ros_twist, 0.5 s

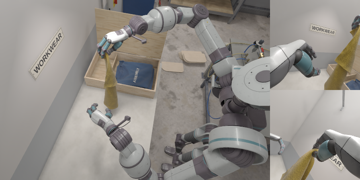R 767 -70 1469, 43 47 -77, 50 59 64, 0, tips 21 52 151, 30 69 154, 6 67 153. L 712 158 1271, 31 -72 -63, -94 -12 -32, 47, tips 22 -24 153, 30 -92 155, 6 -92 155. Base. Camera 459 533 2146, 10 -54 -84, -96 -28 6

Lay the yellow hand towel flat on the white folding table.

right_twist: {linear: {x: 0.001, y: -0.001, z: 0.001}, angular: {x: -0.06, y: 0.06, z: 0.25}}
right_gripper: {position: 0.000}
right_thumb: {thumb_x: 0.000, thumb_y: 0.000, thumb_z: 0.000}
right_index: {index_x: 0.000, index_y: 0.000, index_z: 0.000}
right_middle: {middle_x: 0.000, middle_y: 0.000, middle_z: 0.000}
left_twist: {linear: {x: 0.028, y: -0.018, z: 0.026}, angular: {x: -0.39, y: 0.27, z: -0.17}}
left_gripper: {position: 0.047}
left_thumb: {thumb_x: 0.000, thumb_y: 0.000, thumb_z: 0.000}
left_index: {index_x: 0.000, index_y: 0.000, index_z: 0.000}
left_middle: {middle_x: 0.000, middle_y: 0.002, middle_z: 0.000}
cmd_vel: {linear: {x: 0.000, y: 0.000}, angular: {z: 0.000}}
